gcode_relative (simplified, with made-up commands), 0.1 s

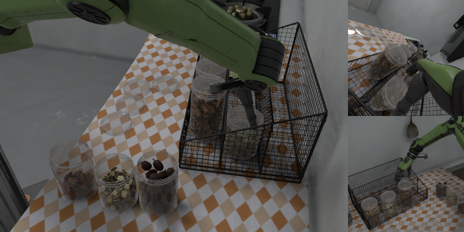R 510 -436 146, 25 -4 -97, 42 90 7, 96, tips 15 -12 123, 24 106 124, 6 105 126, -10 40 66. Camera 76 -866 605, 37 67 -64, 87 -49 0

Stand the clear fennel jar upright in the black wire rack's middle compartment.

G91 G1 X-1.9 Y1.3 Z7.6 A0.0 B0.0 C3.1 S96.0
